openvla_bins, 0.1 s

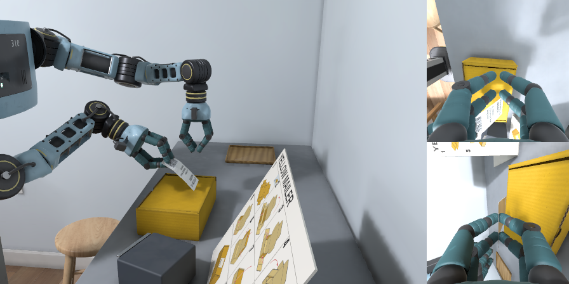R -125 46 1005, 86 51 3, -50 81 30, 0, tips 19 -4 130, 19 7 131, -19 7 130, -19 -4 131. L -49 12 1113, 0 96 28, 99 3 -10, 4, tips 18 10 131, 19 -10 131, -19 -10 131, -19 10 131. Base. Camera 501, 0 -96 -28

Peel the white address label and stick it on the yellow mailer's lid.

128 128 128 128 128 128 0 128 128 128 128 128 128 128 128 128 128 128 128 128 128 128 128 128 128 11 128 128 128 128 128 128 128 128 128 128 128 128 128 128 128
